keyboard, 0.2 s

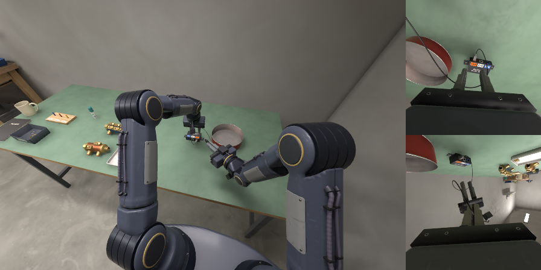R 34 549 457, -57 17 80, -81 0 -58, 4. L -41 610 614, 4 97 25, -99 1 11, 30. Camera 1544, 0 72 69, 100 0 0

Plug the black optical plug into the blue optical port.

L> d7 r38 s18 k2 q7
